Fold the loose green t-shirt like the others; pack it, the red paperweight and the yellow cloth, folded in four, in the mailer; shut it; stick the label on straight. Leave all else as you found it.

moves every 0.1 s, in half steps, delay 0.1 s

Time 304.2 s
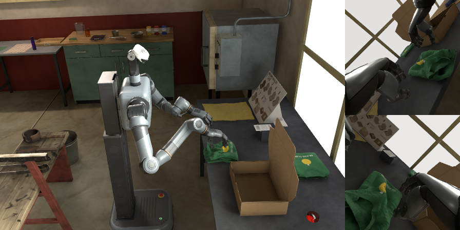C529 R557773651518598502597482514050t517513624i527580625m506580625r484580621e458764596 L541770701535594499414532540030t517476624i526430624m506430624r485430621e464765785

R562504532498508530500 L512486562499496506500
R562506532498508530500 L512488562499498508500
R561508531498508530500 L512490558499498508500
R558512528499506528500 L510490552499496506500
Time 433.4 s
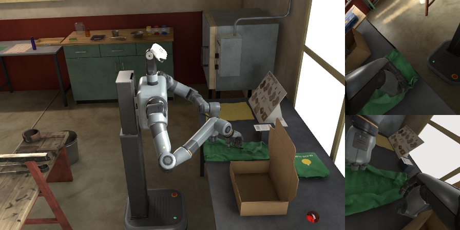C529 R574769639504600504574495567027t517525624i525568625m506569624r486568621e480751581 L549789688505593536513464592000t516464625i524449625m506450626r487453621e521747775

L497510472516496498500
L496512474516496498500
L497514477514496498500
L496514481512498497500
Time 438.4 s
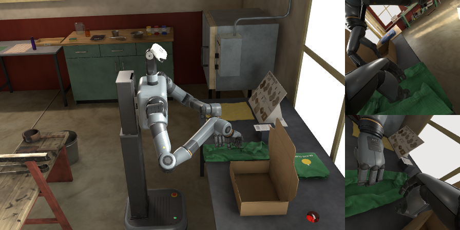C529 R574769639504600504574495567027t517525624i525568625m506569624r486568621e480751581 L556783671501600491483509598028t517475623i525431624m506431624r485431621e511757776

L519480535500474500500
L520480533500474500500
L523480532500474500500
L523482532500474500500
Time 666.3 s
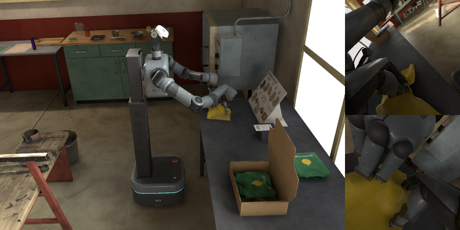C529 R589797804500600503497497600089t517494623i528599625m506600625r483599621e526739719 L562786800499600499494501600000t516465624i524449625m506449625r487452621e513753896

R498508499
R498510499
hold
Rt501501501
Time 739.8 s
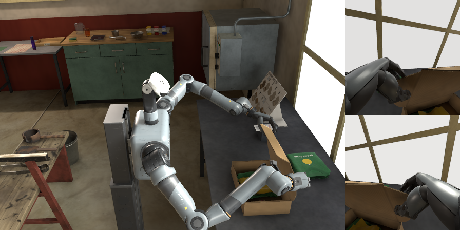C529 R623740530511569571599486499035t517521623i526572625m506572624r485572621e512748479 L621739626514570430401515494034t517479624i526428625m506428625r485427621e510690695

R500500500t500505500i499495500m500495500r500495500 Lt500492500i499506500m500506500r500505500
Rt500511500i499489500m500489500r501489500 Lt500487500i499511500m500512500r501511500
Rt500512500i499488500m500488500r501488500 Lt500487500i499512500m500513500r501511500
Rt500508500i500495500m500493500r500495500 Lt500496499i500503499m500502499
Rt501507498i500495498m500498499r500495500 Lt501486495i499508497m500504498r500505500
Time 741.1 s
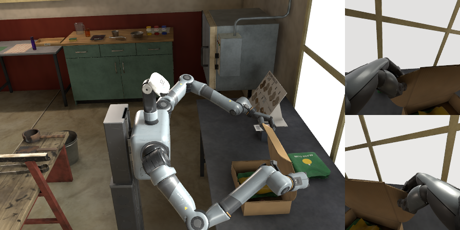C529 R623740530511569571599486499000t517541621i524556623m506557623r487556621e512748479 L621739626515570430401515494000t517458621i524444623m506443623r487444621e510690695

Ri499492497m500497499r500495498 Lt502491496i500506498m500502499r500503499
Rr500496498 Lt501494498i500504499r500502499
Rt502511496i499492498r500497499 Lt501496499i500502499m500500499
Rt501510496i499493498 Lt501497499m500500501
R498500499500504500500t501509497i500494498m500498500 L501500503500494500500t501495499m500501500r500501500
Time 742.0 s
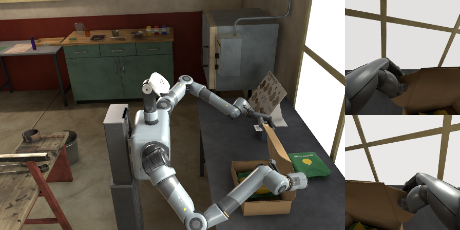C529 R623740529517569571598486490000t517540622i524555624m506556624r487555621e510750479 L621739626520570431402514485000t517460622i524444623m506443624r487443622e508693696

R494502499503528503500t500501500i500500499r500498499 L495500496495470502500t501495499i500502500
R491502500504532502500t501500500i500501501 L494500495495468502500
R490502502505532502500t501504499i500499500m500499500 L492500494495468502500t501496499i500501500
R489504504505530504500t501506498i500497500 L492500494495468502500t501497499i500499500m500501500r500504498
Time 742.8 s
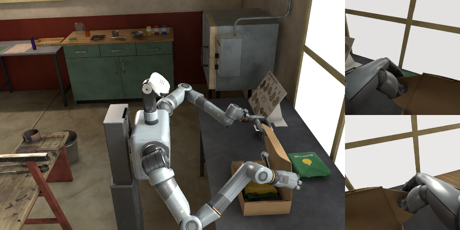C529 R620740530546566560584491446001t516538623i524554624m506557625r486560622e505760488 L618739625549566444420509441004t516463623i524443624m506442624r486439622e507707697

R488506508504532502500t501501500m500500499r500496498 L489500486496468500500t502492498i500503499m500503499
R487506510504530502500t501500500i500501500 L487502485496468500500t502488496i500505499m500504499e527516484
R489506510504530502500t502502500 L488500484497472501500
R490506513504528502500t502504499i500499500m500499500 L489500484497472501500t502491497i500502500
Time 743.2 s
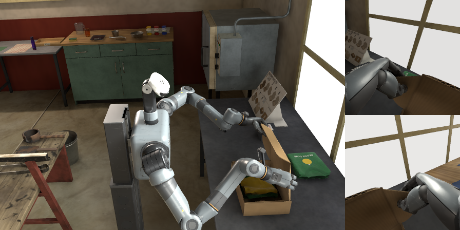C529 R618740531557565551571492430003t516536623i524555624m506557624r486561622e504764493 L616739624560565453434508426001t516462623i524447623m506442624r486436623e510710696

R492504514504526502500t502507498i500498499e509506524 L489502484497474501500t503493498i500499500m500503499r500506498
R495504511501516503500t501507498m500498500 L494500489497484501500t503495499
Rt501505499i500499500r500497499 Lt502497499i500499500m500502499
Rr500496498 Lr500505498
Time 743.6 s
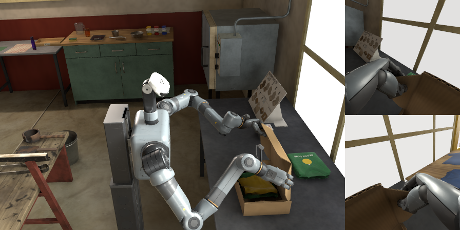C529 R617740532564564542559493420001t517538623i524554623m506557625r486561622e505765498 L615739623567564462446506416001t516462623i524446623m506442625r486437622e515713692

Rt501503499 L499500493t502498500i500499501
R501504503502500501500t501501499i500500501r500497499 L499500493499498502500t502496499i500499500
R499506508504506502500t501500500i500501500r500498499 L498502486499492502500t502495499
R496508514504514502500m500499499 L495502478497488501500t502496499m500503499r500504499
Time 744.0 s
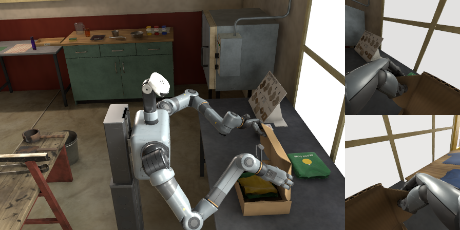C529 R617740532565564542558494419002t517538623i524555624m506557625r486561622e505765498 L615739623567564463447506415002t516462623i524445623m506442625r486437622e516713692

R495508517503516503500t500499501i500501500m500499500r500498499 L493502477497486503500
R492504518501514503500r500499500 L492500479497486503500i500501500
R492504518502512501500t500501500r500498499 L492500479499486502500r500505498
R493502516502514501500t500501500 L493498482500488500500
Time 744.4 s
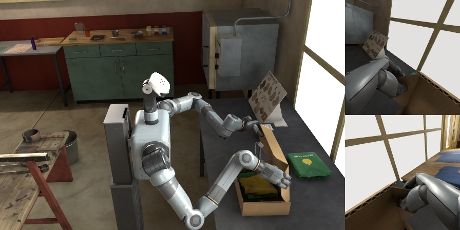C529 R615741535569564535549495413004t517537623i524556624m506558625r486563622e507766502 L614739620570564469456504410001t516461623i524445623m506442625r486437622e520717688

R495502517504514502500 L496500481497488501500
R496504520502512501500t500499500r500498499 L496500481497486501500t501498499r500503499
R497504521501512503500i500501500 L496500479499486502500t500499500e526506472
R497502521503512503500m500498499r500498499 L496500479499488502500r500501500e526502472
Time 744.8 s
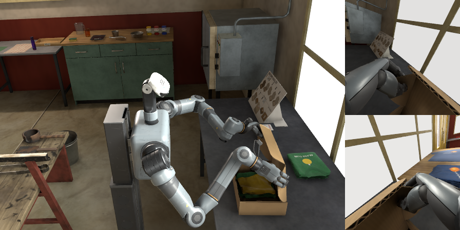C529 R614741537572563529540496408004t517537623i524556624m506559625r486566622e508766506 L613739617574563476466503406001t517460622i524444624m506442625r486438621e525719683

R499502522502512501500 L498500479499490502500m500504498r500501500e523502473
R502502521502510501500r500498499 L498502479499492502500t500499500i500502500m500502499r500501500
R502502521502506501500 L501500478500494500500i500502500
R503504519t500501500i500499500 L502502481t500504501i500501500m500501500r500503500
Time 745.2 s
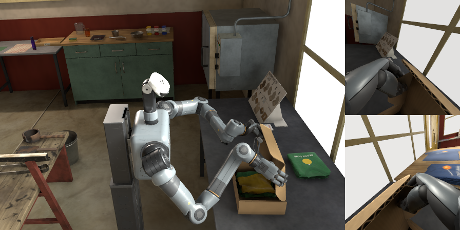C529 R614741540575563522531497405007t517536623i524557625m506561626r486568622e511766511 L612739614576563483475503403002t517459622i525440625m506442625r486440621e530720677

R502504516501500503500t500502499i500498499m500495498r500498499 L502502486499500502500i500503499m500501500r500502500
Lt500504501i500505499
Li499507498
R500500500500500500500t501503499i500497499m500494498 L500500500500500500500i499509498m500502499
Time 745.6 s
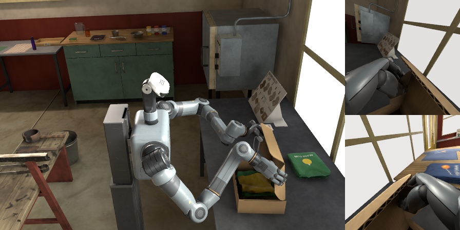C529 R614741541575563522530498405005t516537623i524557624m506561626r486568621e511766512 L613739613576563483477502403008t517463623i525437626m506441625r486442621e531721675

R500500500r500499500 L500500500i499510497
Li499510497
Li499509497
Rr500498499 Li499509497m500501499
Rm500495498 Lt500501500m500500499r500499500
R501500503497490501500t501501500i500499500m500497498 L498502499502508501500t500507500i500503497m500494499r499494500
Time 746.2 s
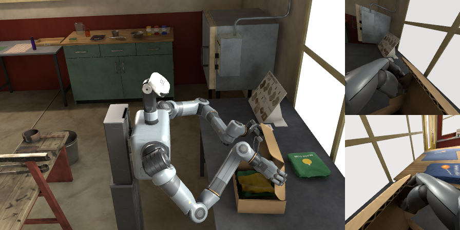C529 R614741541575563522530497405005t516537623i524556624m506561626r486568621e511766512 L613739614576563484478502403006t517464624i525440625m506443624r486442621e530721676

R499498502494480499500t501495501i500505501m500502499r500499500 L499502508502518501500i500502497m500493500
R498498499492472499500t501490501i501510501m500506499r500499500 L499502513502526501500t500505500i500501497
R499498497494468499500t500489500i501510500m500507499r500500501 L501500513504528500500i500502498m500498501
R500498496494466499500t500493500r500499500 L502498514504528500500i500502499
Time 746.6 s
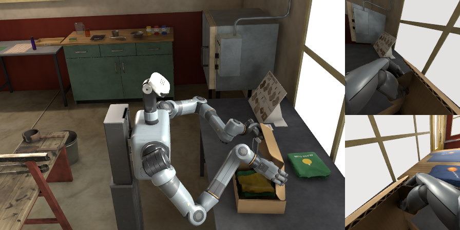C529 R613741540572563528541494409012t517533623i525561625m506563625r486568621e509766508 L613739616574563477468503405016t517470624i525438623m506436624r486436621e526720681

R500498491495464498500m500502500r500499500 L505498513504530500500i500501500
R499498488497464497500e475496452 L505498513504528500500
R499498487499466497500 L505500513504524500500
R499498482499466497500 L508500512502522501500i500499501
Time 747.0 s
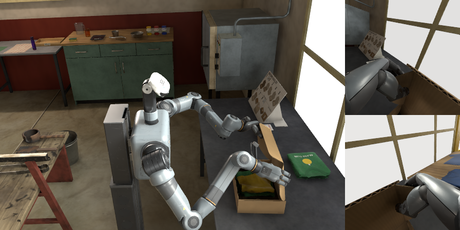C529 R613741539563564544563491423025t517526623i525567624m506568624r486567621e504767499 L614739619568563464449506414017t517470624i525439623m506436625r486436621e519716689

R497500477499468497500 L509500509502520501500i500498501
R494500473500474496500 L506498507503516499500i500498501e482478516
R490500474502480496500r500501500 L502500505502512501500e486486511
R488500477502486496500 L501498503i500499501
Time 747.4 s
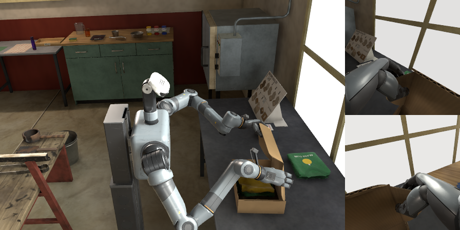C529 R612741535552562558580489441025t517526623i525567624m506568624r486567621e497765488 L615739620562564455436508423018t517470624i525437624m506436625r486436621e513712693

R489498480502492496500 L501500503500502500500
R492500483
R494502489 L500500500
R498502495502500501500
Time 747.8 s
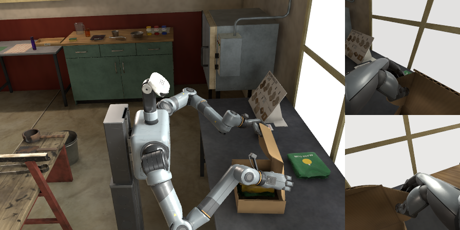C529 R610741531550561562583488445025t517526623i525567624m506568624r486568621e494764486 L615739621561564454435508425018t517470624i525436625m506436625r486436621e513712694

hold
L500500500
hold
Rt500501500m500499500r500498500 Lt500499500i500502500m500501500r500502500
Rt500505500i500496500m500495500r501494500 Lt500495500i499506500m500505500r501506500
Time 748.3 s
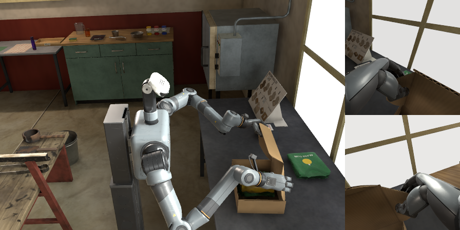C529 R610741530550561562583489445025t517526623i525567624m506568624r486568621e494765486 L615739620561564454435508425018t517470624i525436625m506436625r486436621e513712694

Li499506500
Rt500504500i500496500m500495500r501494500 Lt500495500i499507499m500505500r501506500
Rt500504500i500496500m500495500r501494500 Lt500495500i499507499m500505500r501506500
Rt500504500i500496500m500495500r501494500 Lt500496500i499506500m500505500r501506500
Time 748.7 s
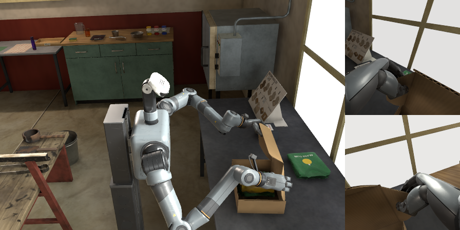C529 R610741530550561562583489445015t517531623i525563624m506562625r486561621e494765486 L615739621561564454435508425006t517465624i524444625m506442625r487443621e513712694

Rt500504500i500496500m500495500r501494499 Lt500495500i500501500m500505500r500501499
Rt500504500i500496500m500495500r501494499 Lt500498499i500502499m500500499r500502499
Rt500504500i500496500m500495500r500499500 Lt501490497i500506498m500501499r500502499
Rt500502500i500496500m500495500 Lt502483494i499510496m500504498
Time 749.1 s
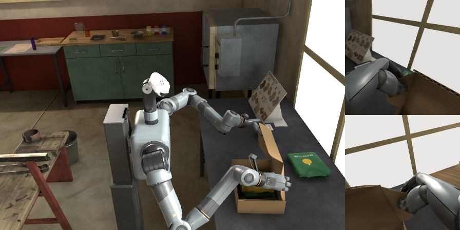C529 R610741530550561562583489445004t517535624i524557624m506555625r487555621e494765486 L615739621561564454435508425000t517462624i524446625m506445624r487445621e513712694

Rt500499500i500496500 Lt503480492i499512495m500506498r500503499
Ri500495500m500500499
Rt501507498i500498499m500498498r500498499 Lt503480492i499513495r500504499
Rt501515496i500495498m500495498r500497499 Lm500506497
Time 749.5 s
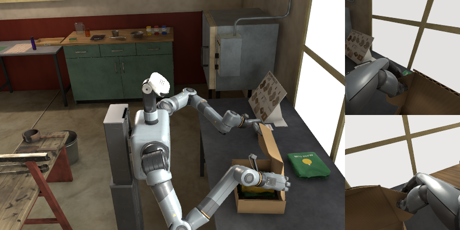C529 R610741530550561562583489445002t517535624i524553625m506554625r487556621e494765486 L615739620561564454435508425000t517461623i524447625m506446624r487446621e513712694

Rt502521492i499492496m500493497r500497499
Rt502520492i499491496m500492497r500496499
Rt503520492m500492496
Rr500496498
R499500497500500500500m500492496r500496498
hold
R496498498502508501500 L499500502
R493498497503518499500 L500500504
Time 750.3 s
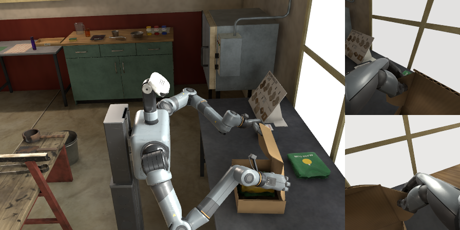C529 R610741530550561562583488445000t517538623i524552624m506553625r487555621e493764486 L615739621561564454435508425000t517461623i524447625m506446624r487446621e513712694

R492500499504526500500 L499500506498498499500
R490502502504530500500 L499500506
R489502506504534500500e502518536 Lm500504498r500504498
R489504506504538500500
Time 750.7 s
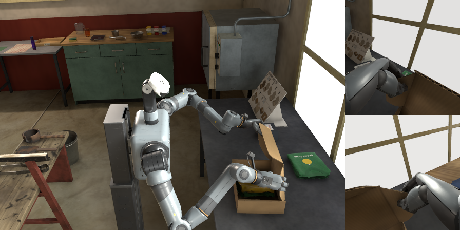C529 R609741531561558553571489430000t516538623i524551623m506553625r487556621e493769493 L615739621562564454435508424000t516462624i524448625m506447624r487446621e513712694

R488504508506540501500 L500500504500498500500
R487504510505540502500i500494497 L500500504500496500500
R489504510505538502500 L498500504500494500500
R491506511506538501500 L498500504500494500500
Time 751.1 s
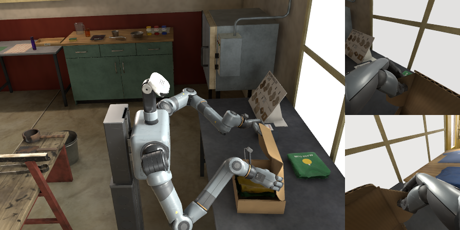C529 R606741532574557536549492413000t516537623i524551623m506553625r487557622e495772504 L615739621562564454436508424000t516462624i524449625m506447624r487446621e513713693

R492506512506538501500e523500543 L499500502500492500500
R493506515505536502500e526498540 L498500499497488501500
R494506513505528502500t504521492i500495498r501492497e524496530 L498500499497484501500
R496506514504520502500e521494518 L497500497497482501500
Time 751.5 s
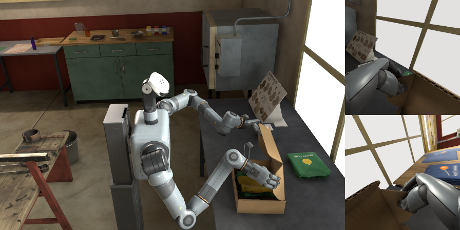C529 R604741535581555518525495403000t516537623i524551623m506554625r486558622e500772512 L615739620565563458441507419000t516462624i524449625m506446624r487446621e516714692

R498504510502512501500e515494507 L497498497498486499500
L500498500500492500500
hold
R502504501
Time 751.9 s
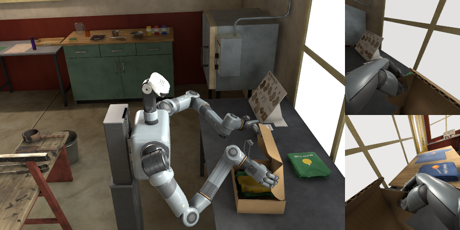C529 R604741536583555513518496402000t516537623i524551623m506553625r487557622e502771512 L614739620568563463448506415000t516462624i524449625m506446624r487445621e518715690

hold
R501506507503502503500 L498498499498492499500
R501510513503506503500t504520492i500495498m500491495e512494503 L495498496496480500500
R501510518503506503500e514492498 L497498492496474500500
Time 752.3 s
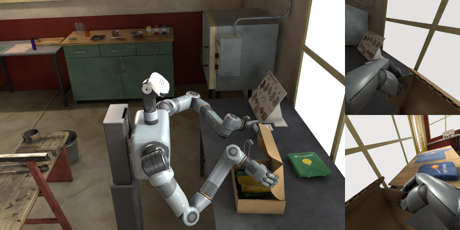C529 R604741537582555513517497402000t516538623i524551623m506553625r487557622e502771513 L614739620570563465451506413000t516462624i524449625m506446624r487445621e518716689

R502510516503504503500e515492496 L498500490496474500500
R502508516e511494500 L499500488497478501500t505479491i499511495
R502508516502502501500e506498505 L497500488497484501500
R503508517 L499500488498490499500
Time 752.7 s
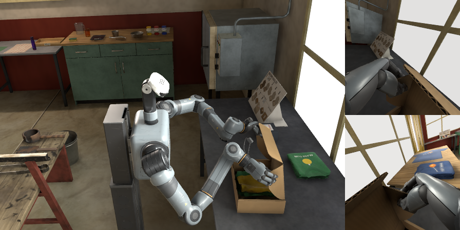C529 R603741539583555510514497401000t517539623i524553624m506553624r487553621e505769512 L614739618575562477467503405000t516461623i524448625m506446624r487446621e524719683

R503508517 L499500488498492499500
R504508515501498503500i499491497m500491496r500498499 L499498488
R505508513 L499498487499496502500t503480492i499514494r500503499e511496490
R505508513 L499500487
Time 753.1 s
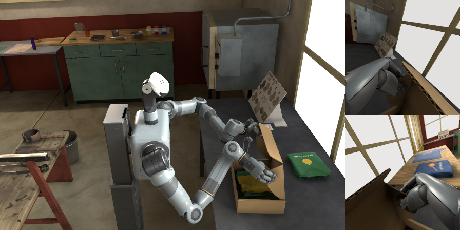C529 R603741542583555510513498401000t518539623i524555625m506552624r487551619e506769514 L613739617576562481474503404000t517460623i524446625m506446624r487447621e528720679

R507508514 L500500485
Rt501518493i499488495m500492496r500501501
hold
Rt500518493i499490495m500493496
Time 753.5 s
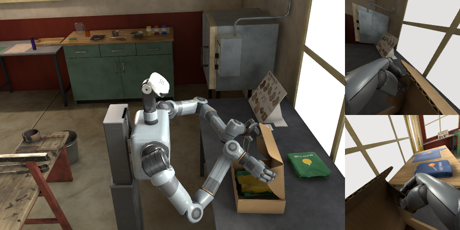C529 R603741543583555509513498401000t519539623i524555625m506552624r487552620e506769515 L613739616576562482475503403000t517460623i524445625m506446624r487447621e529720678

Lt503482493i499517493
Ri499488495r500499500
R504508506499494502500 L498502490498500499500
R499508506498490499500 L497504488497494497500e505522485
R493512506498488495500t499517493r500499499 L490508487496490494500e502538481
R489516506498488490500 L482508486496488489500e500542480
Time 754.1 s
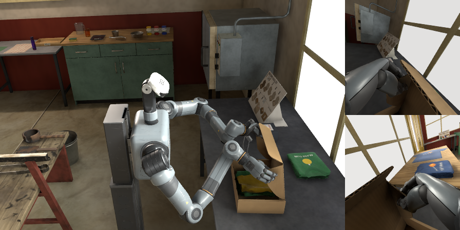C529 R603742543583555510515497401000t519540623i524556624m506552624r487551620e505769514 L613739616578561484478502403000t517460623i524445625m506446624r487447621e529722677

R482520507498490486500 L476512489498492486500e492542488
R479522508498492484500i499489496m500492496 L475516491497498483500e483540499
R478524510499494482500i499488495 L473518492497504481500e475540506
R478526510499496482500t498516493 L472520494498504479500e471544507
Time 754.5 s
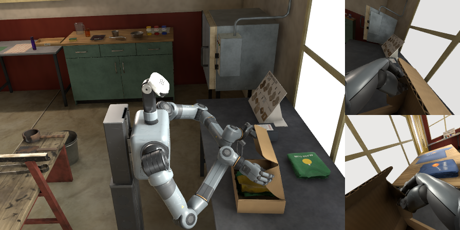C529 R599744543588546513518493402000t519540623i524556625m506553624r487550619e498772508 L608741616584552489485502401000t517460623i524445626m506446624r487447621e527731675

R476528509497496481500 L473520492498504479500e468548503
R476530509498496479500 L473522492498504479500e466546502
R479530508500496480500 L473522492498504479500e469540501
R481528509498496484500 L475522493497504481500e471534500
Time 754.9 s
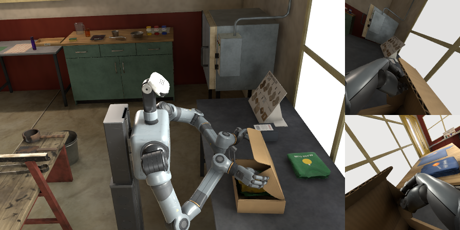C529 R593748544595530513517489402000t519540623i524556624m506553624r487550619e488774502 L602745616592537488485504401000t517460623i524445626m506446624r487448621e519742676

R488522508499496488500 L484516493497504488500e478526499
hold
R501508507 L500502491501502498500
Rt497516494i499487496
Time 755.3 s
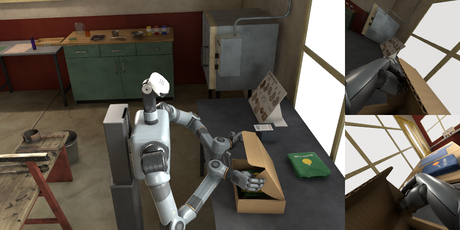C529 R591751544597523513516487402000t519540623i524556624m506553624r487550619e485774500 L599747616595530487486503401000t517460623i524445626m506446624r487448621e516745676

hold
hold
Ri499488496e510492487
R503506508e523484473
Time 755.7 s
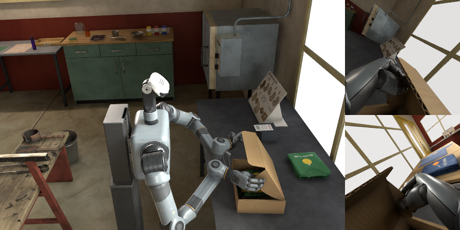C529 R590751544597523513516487402000t518540623i524557625m506553624r487550619e485774500 L599747616595529488486504401000t517460623i524445626m506446624r487448621e516745676

Re530478467 Lt501482493r500501500
R497512507500496500500 L495508491501506498500e488510503
R488522508498496495500 L485516493502510495500e471524507
R482530507500496491500 L478522495503512488500e457534507
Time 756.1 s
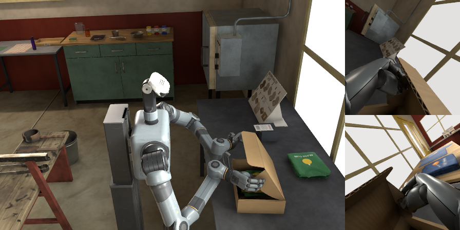C529 R590752544597521513516487402000t518540623i524557625m506553625r487550619e489771495 L599747616595528487485505401000t517459623i524444626m506446624r487448621e515746676

R482532507500496491500 L476524494505512485500e446542504
R482532507498496490500 L479526493505512485500e438548497
R483534508498496490500 L481528494505510485500e432552491
R484534506499496493500 L482528492505510485500e424556484
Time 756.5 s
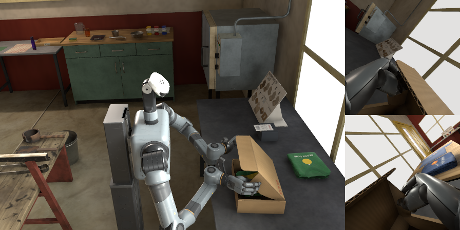C529 R585757544598512513514485402000t517540623i524557625m506553625r487550619e485771492 L594752617597518482480509402000t517459623i524444626m506446624r487448621e504754677

R487534505499496493500e478504499 L482528492505510485500e415558475
R489524515502494490500e431530548 L483524488505512485500e399564455
R489526510500494491500e366550615 L485524489507512485500e382568430
R489528500495498498500e373536612 L487522494506508492500t502484493m500505498r500503499e407550439
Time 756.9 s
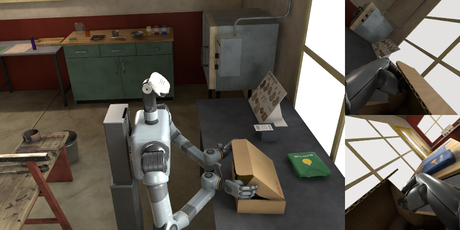C529 R583761545599504514514485402000t517540623i524558626m506554625r487550619e478773495 L591757617597507477477514404000t517459623i524443626m506445625r487448621e487766671

R493522497t498515494i499486494m500490495e438510556 L492514494505504498500e458520471
Ri499484493 Le490504493
hold
hold
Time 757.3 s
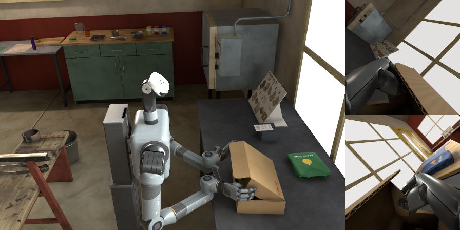C529 R581763544599503513513482402000t516540623i524557625m506553625r487550619e462778510 L589759618597505476476517404000t517460623i524444626m506446625r487449621e475773663

Rt499514495i499486495m500492496
Rt500507498i499493498m500496498 L501502494
Rt501500500i500500499m500500499 Lt502483493i498519492
Rt500499500i500501500m500501500r500501500 L501500494
Rt499498500i500501500m500502500r500502500 L501500494
